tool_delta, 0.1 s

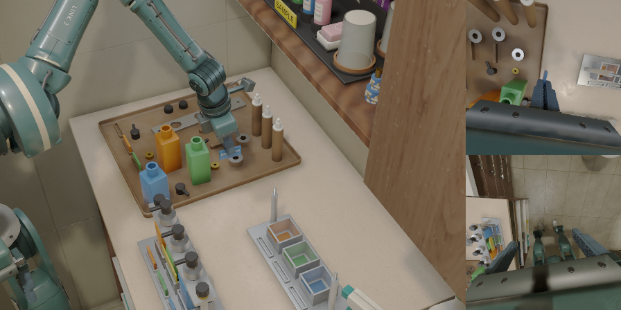R -342 710 460, 0 100 0, -78 0 -63, 110. L -26 920 1031, 19 98 7, 34 0 -94, 4. Base. Camera 1063, -1 67 74, 100 2 0

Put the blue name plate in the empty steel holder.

R500500500 L501558511493501530497 B500500500
